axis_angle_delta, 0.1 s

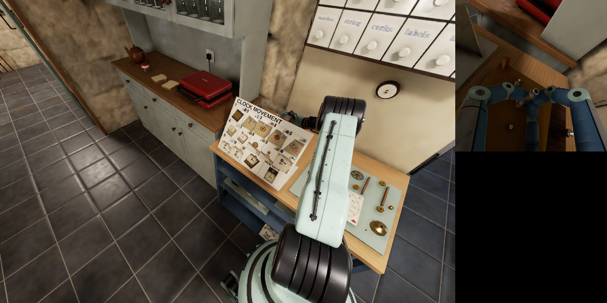R 436 -563 906, 89 8 -46, 10 -100 2, 8, tips 0 -16 132, 7 7 130, -7 6 131. Base. Camera 32 160 1529, 51 -42 -75, -64 -77 0

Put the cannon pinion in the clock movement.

position: 0.1 0.0 -0.1; rotation: 0.07 1.00 -0.07 0.4; gripper: 0.4; thumb: 0.0 0.3 -0.2; index: 0.0 -0.2 0.0; middle: 0.1 -0.3 -0.2
base: 0.0 0.0 0.0
